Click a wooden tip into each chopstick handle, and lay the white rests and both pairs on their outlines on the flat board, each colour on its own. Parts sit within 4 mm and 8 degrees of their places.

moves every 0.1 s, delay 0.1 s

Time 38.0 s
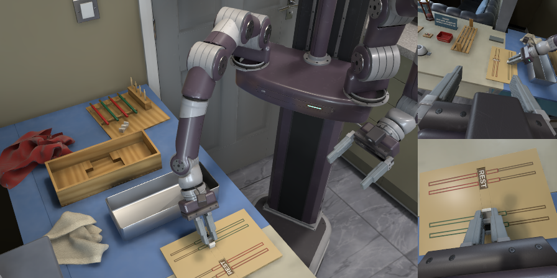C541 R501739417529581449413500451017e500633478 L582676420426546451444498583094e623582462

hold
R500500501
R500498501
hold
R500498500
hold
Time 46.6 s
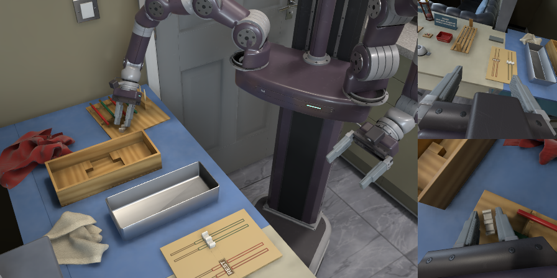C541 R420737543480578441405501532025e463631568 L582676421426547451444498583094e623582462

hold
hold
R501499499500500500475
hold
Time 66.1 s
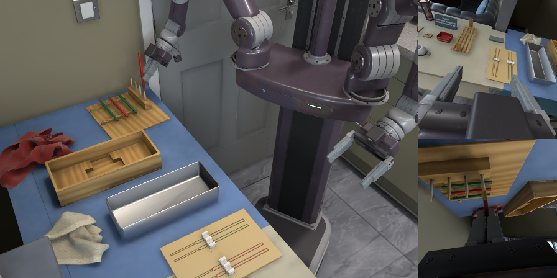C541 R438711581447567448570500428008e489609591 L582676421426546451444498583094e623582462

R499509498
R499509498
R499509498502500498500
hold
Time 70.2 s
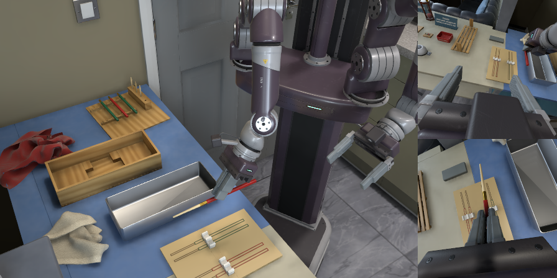C541 R507703422449581470459509591008e534597481 L582676420426547451444498583094e623582463

R518533449497493513500
R513546463499495510500
R508554479500496506500
R504548492500498503500
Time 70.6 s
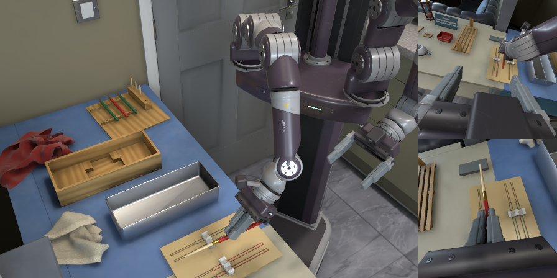C541 R513720404439571465451501587008e543621469 L582676420426547451444498583094e623582463

R502535499500499501500
R500519501
R500508502
hold
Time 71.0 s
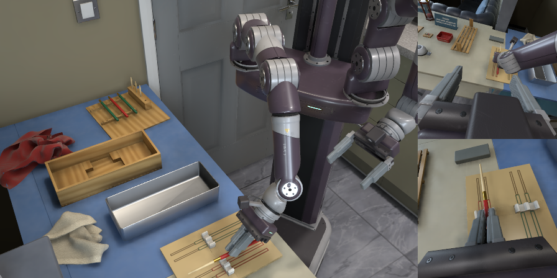C541 R514732402438570464450500587008e545637466 L582676420426546451444498583094e623582463

hold
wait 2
R499499502
R498499502
hold
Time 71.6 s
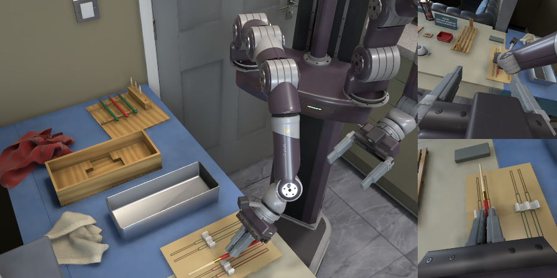C541 R514732403438570464450500587008e545637466 L582676420426546451444498583094e623582463

hold
hold
R499505502
R498510502
R498511502
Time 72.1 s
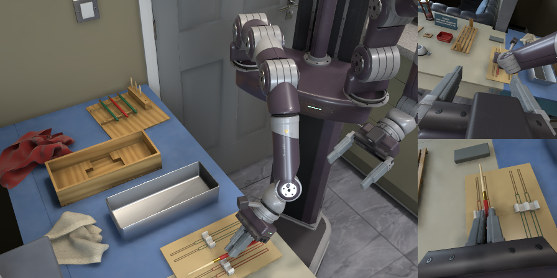C541 R513733403438570464450500587008e544638466 L582676420426546451444498583094e623582463

R499509501
R500507502
R500504501
R500502501
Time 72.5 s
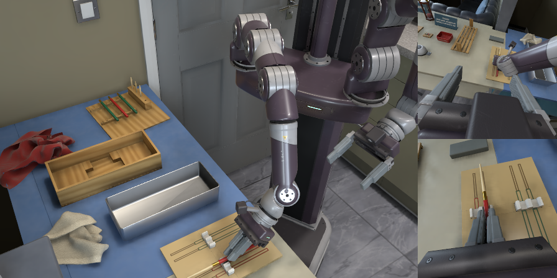C541 R513738403438570464450500587008e544642466 L582676420426546451444498583094e623582463

R500501501
R500501501
hold
hold
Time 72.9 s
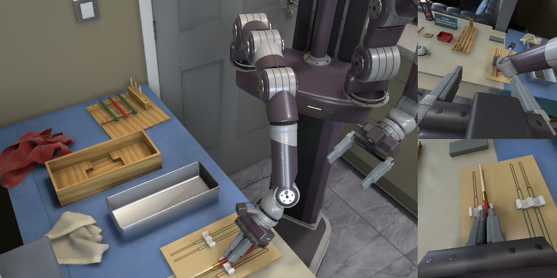C541 R513739403438570464450500587008e544643466 L582676420426546451444498583094e623582463

R499499501500500501510
R499499501500500501505
hold
hold
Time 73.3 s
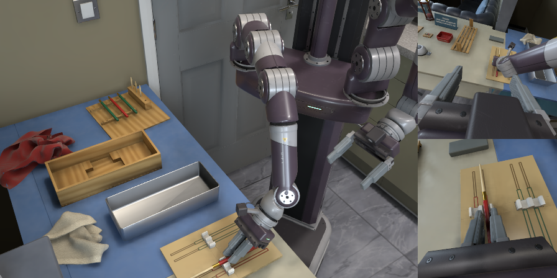C541 R513739403438570465450500587013e544644466 L582676420426546451444498583094e623582463

R500498502
R500492502
R500485502
R498477503
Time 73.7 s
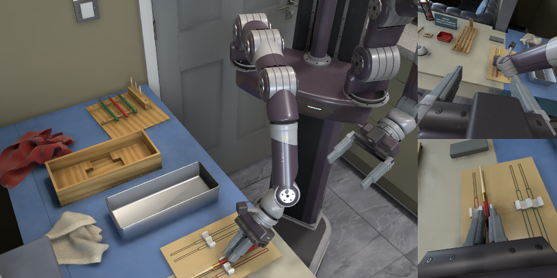C541 R513737403438570464450500587013e544643466 L582676420426546451444498583094e623582463

R495472508500501499513
R484474523500503499500
R473478539500506500500
R465485551500509500500
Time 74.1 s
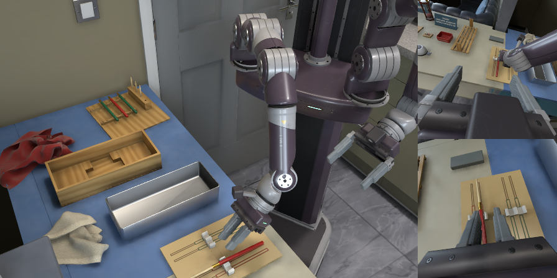C541 R509727409438570466452501588026e542630467 L582676420426546451444498583094e623582463

R463490555500512499500
R462493556501514499500
R461494556501515500500
R461496557500516500500
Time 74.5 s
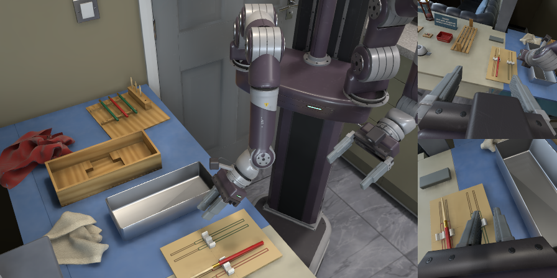C541 R494723431434571476467501594026e534619472 L582676420426546451444498583094e623582463

R462497558500516500500
R462497558500516499500e471490507 Le500500501
R462497558501516499500
R463498557501516499500
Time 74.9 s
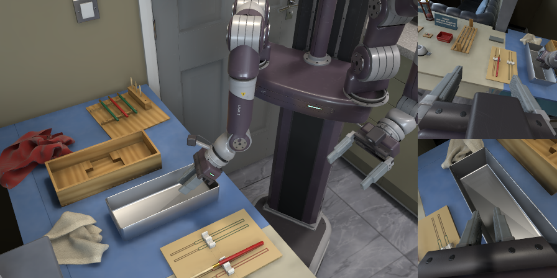C541 R478721454431572490488502599026e523613476 L582676420426546451444498583094e623582463

R463499557500516500500
R463498557500516500500
R463499558500516500500
R464499558500516500500
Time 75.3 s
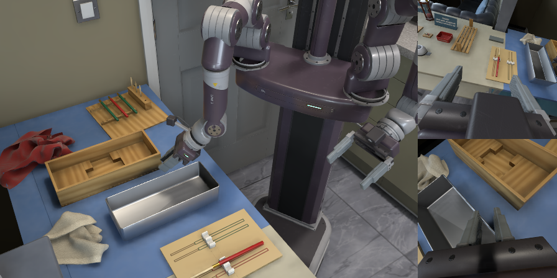C541 R463721477432573506510502599026e509610482 L582676420426546451444498583094e623582463

R464499557500516500500
R464499557501516499500
R464499557501516499500
R465499556500516500500
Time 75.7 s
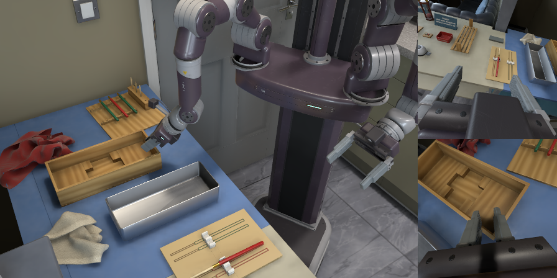C541 R447721501436574521532502595026e493609493 L582676420426546451444498583094e623582463

R465499556500516500500
R465499556500515500500
R465499556501515500500
R465499556501516500500
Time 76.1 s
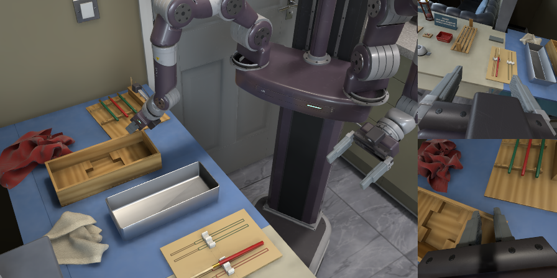C541 R433721523442575534552501586026e479609508 L582676420426546451444498583094e623582463

R466500556500516499500
R466500556500515500500
R466500556500515500500
R466500556500514500500
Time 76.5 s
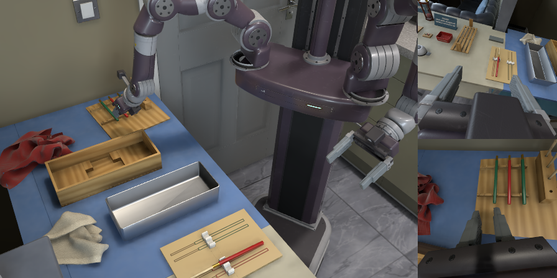C541 R418721546452575545569501572026e468611524 L582676420426546451444498583094e623582463

R465500555500513500500
R466501553501510500500
R468504550501507500500
R476509538
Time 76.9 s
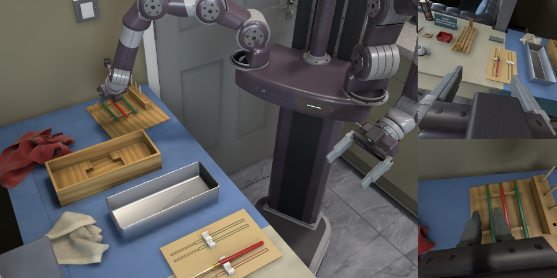C541 R403722568461576552580500560026e461617538 L582676420426546451444498583094e623582463

R485513524
R493509512
hold
hold
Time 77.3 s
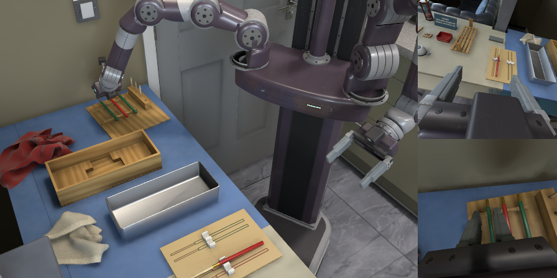C541 R398727577462576553581500558026e458624546 L581676421426547451444498583094e623582463

hold
hold
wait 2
R502498499
hold
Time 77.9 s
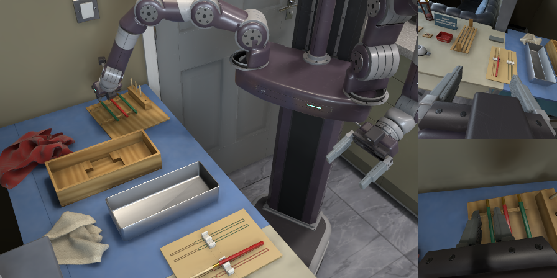C541 R397727577462576553581500558026e458625546 L582676421426547451444498583094e623582463

hold
R501499500500501500500
hold
R501503500
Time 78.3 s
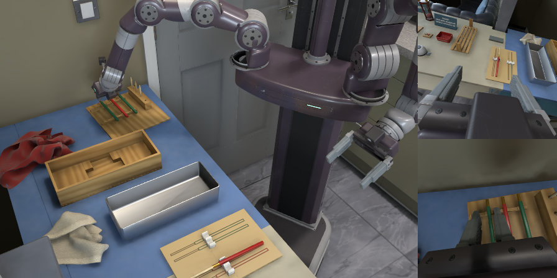C541 R398726577462576554582500558026e458625545 L582676420426547451444498583094e623582463

R501510501
R501516501
R501518501
R501516500
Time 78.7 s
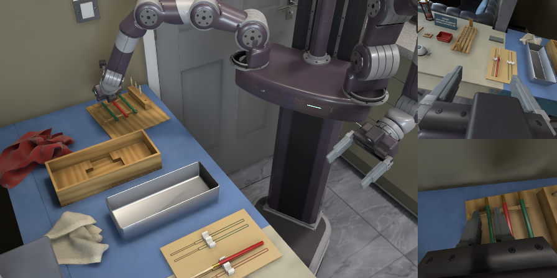C541 R398731577463576554582500558026e457628545 L582676420426547451444498583094e623582463

R501513500
R501509500499500501490
R501505500
R502503500500500500500
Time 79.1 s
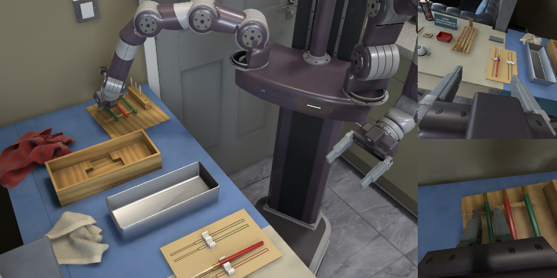C541 R397737577462576553582500557016e456634546 L582676420426547451444498583094e623582463

hold
hold
hold
R501499500500500500484
hold
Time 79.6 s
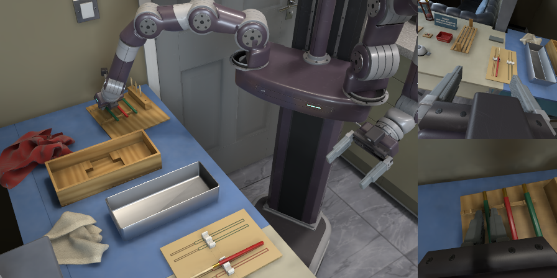C541 R398738577462576554582500557016e456635545 L582676420426547451444498583094e623582463

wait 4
R501500500
hold
hold
R501493500
R501486500499500501500
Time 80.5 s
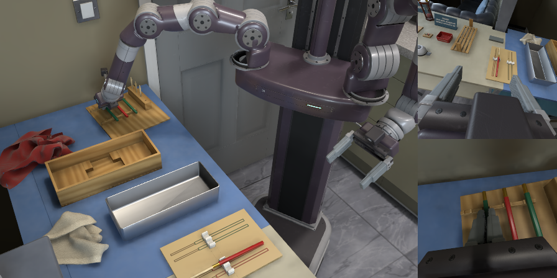C541 R398738577462576554582500557008e456635545 L582676420426546451444498583094e623582463

R500476500497501502500
R502470500493503504500
R505464500483507507500
R509462501473510509500
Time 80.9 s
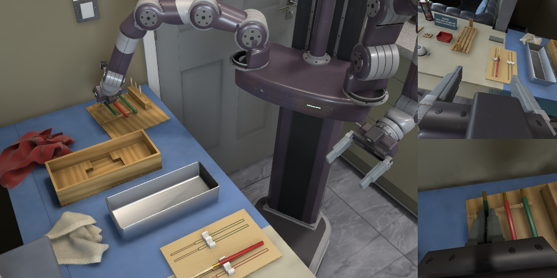C541 R397730577461577550583506556008e458626546 L581676420426547451444498583094e623582463

R516463501468513509500
R522468502466515508500
R525474503466516506500
R527478504466517504500
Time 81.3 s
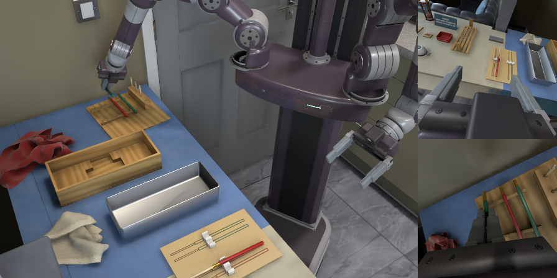C541 R403715577456587523588536532008e467608557 L582676421426546451444498583094e623582463

R528481505466518502500
R528484506466519500500
R527486508466519499500
R527487510466519499500
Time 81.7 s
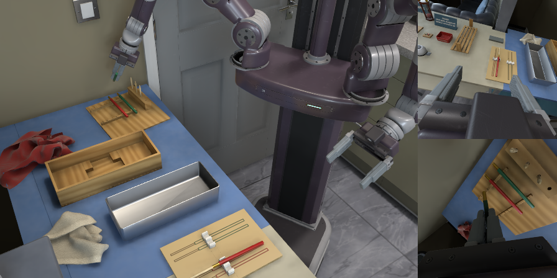C541 R414706580454588488588544482008e477596573 L582676421426546451444498583094e623582463

R528489511465519498500
R528491512465519497500
R528495513466518497500
R528500512469516496500
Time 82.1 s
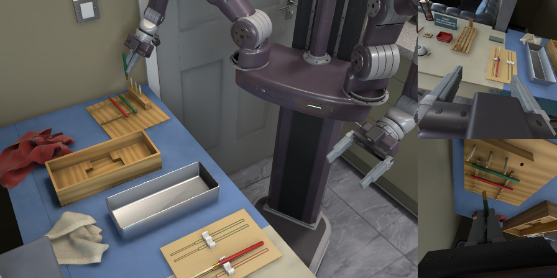C541 R424702584450578463580526446008e482597584 L582676421426546451444498583094e623582463

R521510509477511496500
R512517505487506497500
R505513501495503499500
hold
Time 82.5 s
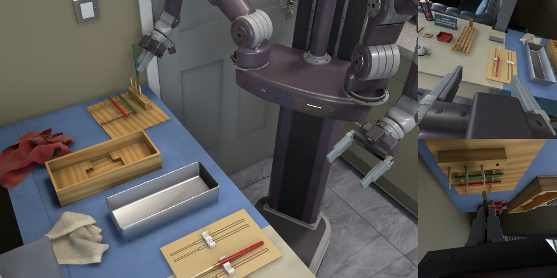C541 R433706589446566448570501428008e486606596 L582676421426546451444498583094e623582463

hold
R501499499
hold
hold
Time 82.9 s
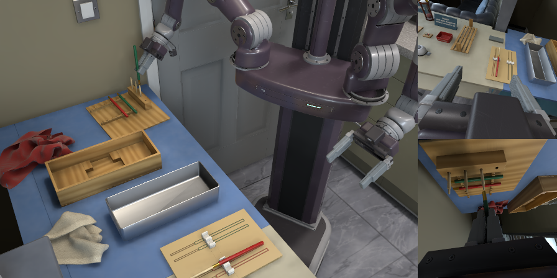C541 R433707589445565448569500427008e486607597 L582676421426546451444498583094e623582463

R500501499
R500502498501500500500
R500503498
R501503498
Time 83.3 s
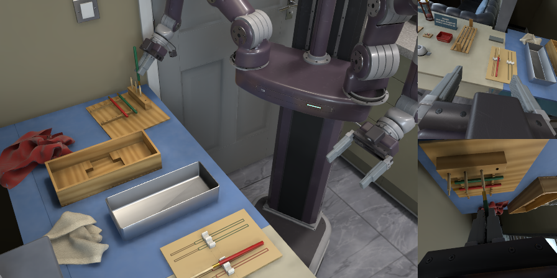C541 R433708588445566448569500427008e486608597 L582676421426546451444498583094e623582463

R501503499
R501503500
R501503499
R501504499
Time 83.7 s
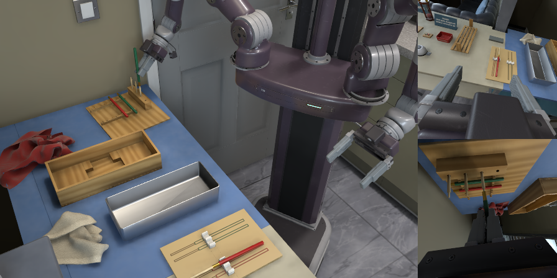C541 R433709588445566448569501428008e485609597 L582676421426546451444498583094e623582463

hold
R500502499
hold
hold
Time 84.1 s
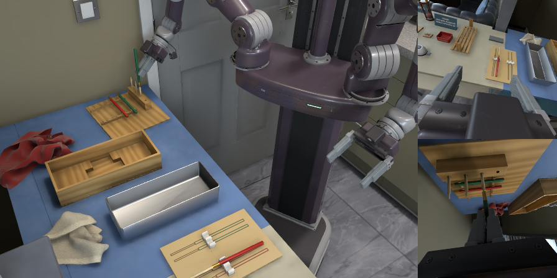C541 R433710588445565448569501427008e485609597 L582676421426546451444498583094e623582463

R500504499
R500506498501500498500
R500508498
R500509498
R500511498502500497500
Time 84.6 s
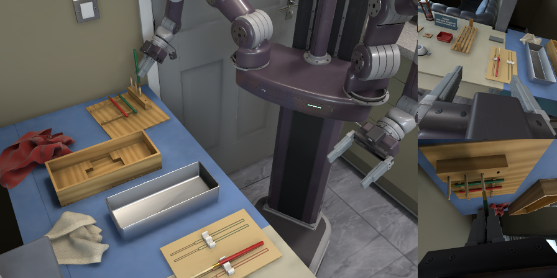C541 R433711588445566449569501427008e485610597 L582676421426546451444498583094e623582463

R499510498
R500509498
hold
hold
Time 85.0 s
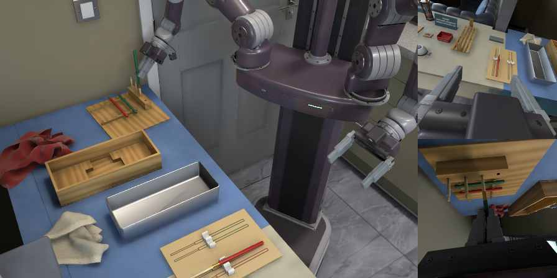C541 R433711588445566449569501428008e484611597 L582676420426546451444498583094e623582463

hold
R500499499
R500489499
R499478499
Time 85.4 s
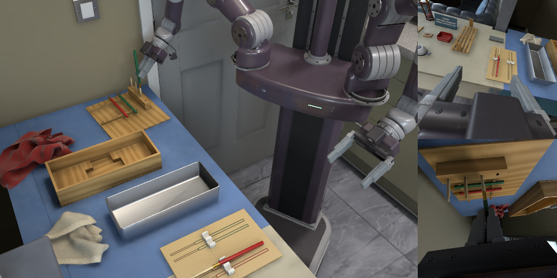C541 R433710588447568450569500427008e485608596 L582676421426546451444498583094e623582463

R501470496500499500500
R506465485501497500500
R511463471502494500500
R514471455504490499500
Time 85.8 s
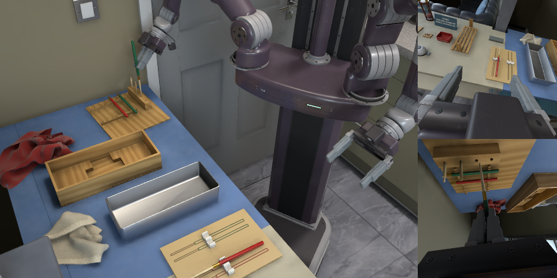C541 R435696582449569449571501430008e488595589 L582676421426546451444498583094e623582463

R517481443507486497500
R518488438510482497500
R519492439512479498500
R521495440513477499500
